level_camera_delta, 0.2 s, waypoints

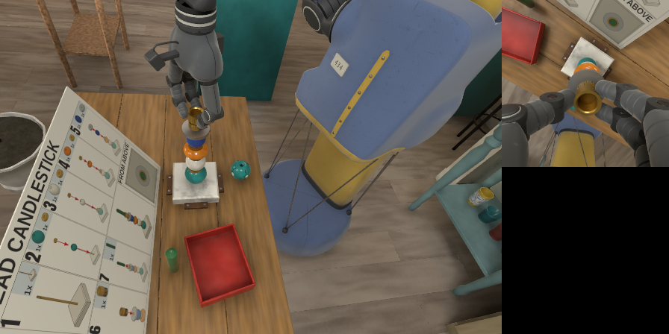R -46 400 429, 1 100 -1, -61 1 79, 21, tips 0 -22 176, 15 21 177, -15 22 178. Camera 663, 12 79 60, 99 -16 0

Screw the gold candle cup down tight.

R499500500501554501486t500511496i500491497m500491497
